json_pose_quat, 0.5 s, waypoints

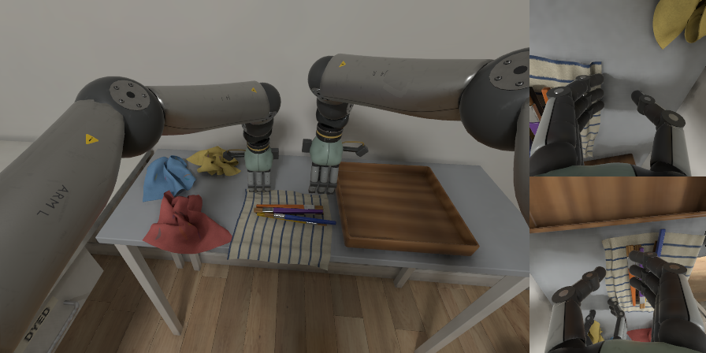R 670 -96 78, 0 0 -100, -100 1 0, 34, tips 0 -27 145, 23 25 146, 0 25 147, -23 25 146. L 729 74 24, 21 1 -98, 97 8 21, 40, tips 0 29 145, 23 -28 147, 0 -28 146, -23 -28 147. Base. Camera 140 7 549, 75 7 -66, 9 -100 0
{"right": {"position": [0.670, -0.096, 0.078], "rotation": [0.001, -0.704, 0.711, -0.001], "gripper": 0.034, "thumb": [0.000, -0.027, 0.145], "index": [0.023, 0.025, 0.146], "middle": [0.000, 0.025, 0.147], "ring": [-0.023, 0.025, 0.146]}, "left": {"position": [0.729, 0.074, 0.024], "rotation": [0.075, 0.675, 0.730, 0.074], "gripper": 0.040, "thumb": [0.000, 0.029, 0.145], "index": [0.023, -0.028, 0.147], "middle": [0.000, -0.028, 0.146], "ring": [-0.023, -0.028, 0.147]}, "base": [0.000, 0.000, 0.000]}

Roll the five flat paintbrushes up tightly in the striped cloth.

{"right": {"position": [0.666, -0.095, 0.078], "gripper": 0.054, "thumb": [0.000, -0.038, 0.145], "index": [0.023, 0.036, 0.146], "middle": [0.000, 0.036, 0.147], "ring": [-0.023, 0.036, 0.146]}, "left": {"position": [0.727, 0.074, 0.039], "rotation": [0.077, 0.674, 0.731, 0.073], "gripper": 0.057, "thumb": [0.000, 0.039, 0.145], "index": [0.023, -0.038, 0.147], "middle": [0.000, -0.038, 0.147], "ring": [-0.023, -0.037, 0.147]}}
